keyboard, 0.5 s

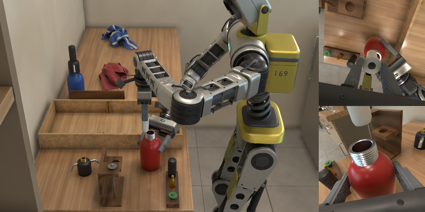R -31 976 1302, -47 36 -81, -86 0 50, 79. L -48 827 1287, 0 100 0, 0 0 100, 34. Base. Camera 1070, 0 52 85, 100 0 0

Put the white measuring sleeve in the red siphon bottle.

R> x9 L> d13 f6 w11 x3
